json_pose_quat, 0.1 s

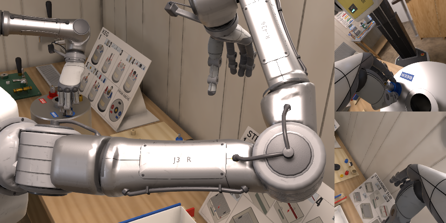R 500 -334 538, 0 0 -100, 100 0 0, 104, tips 9 -10 133, 25 112 135, 7 113 135, -11 113 131. L 607 260 221, 0 -1 -100, 85 53 0, 17, tips 16 -35 134, 25 -68 135, 6 -67 134, -11 -46 60. Base. Camera -367 -785 980, 73 50 -48, 58 -82 3
{"right": {"position": [0.500, -0.334, 0.538], "rotation": [0.002, -0.707, -0.707, 0.000], "gripper": 0.104, "thumb": [0.009, -0.010, 0.133], "index": [0.025, 0.112, 0.135], "middle": [0.007, 0.113, 0.135], "ring": [-0.011, 0.113, 0.131]}, "left": {"position": [0.607, 0.260, 0.221], "rotation": [0.003, 0.487, 0.874, -0.004], "gripper": 0.017, "thumb": [0.016, -0.035, 0.134], "index": [0.025, -0.068, 0.135], "middle": [0.006, -0.067, 0.134], "ring": [-0.011, -0.046, 0.060]}, "base": [0.000, 0.000, 0.000]}

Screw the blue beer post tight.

{"right": {"position": [0.499, -0.333, 0.538], "rotation": [0.001, -0.707, -0.707, 0.000]}, "left": {"position": [0.606, 0.262, 0.222], "rotation": [0.000, 0.494, 0.869, 0.000], "gripper": 0.002, "thumb": [0.016, -0.054, 0.126], "index": [0.023, -0.055, 0.131], "middle": [0.006, -0.058, 0.131], "ring": [-0.011, -0.046, 0.061]}}
